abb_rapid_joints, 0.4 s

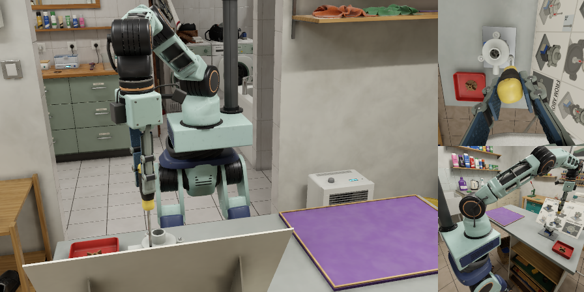R joints 37 54 43 48 -33 87 -115, 633 -228 280, 0 0 -100, 95 30 0, 31. Torso joints 400. Base. Camera 1452 -251 636, -92 20 -34, 22 97 -2
MoveAbsJ [37.2,53.8,42.6,47.9,-33.2,87.4,-114.7], vmax, fine, tool0;
g_MoveTo 30.6;
Set_torso [399.6];
Set_base [0.0,0.0,0.0];

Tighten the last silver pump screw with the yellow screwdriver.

MoveAbsJ [37.6,54.2,43.2,48.8,-33.8,86.6,-119.7], vmax, fine, tool0;
g_MoveTo 0.0;
Set_base [-0.1,0.0,0.0];
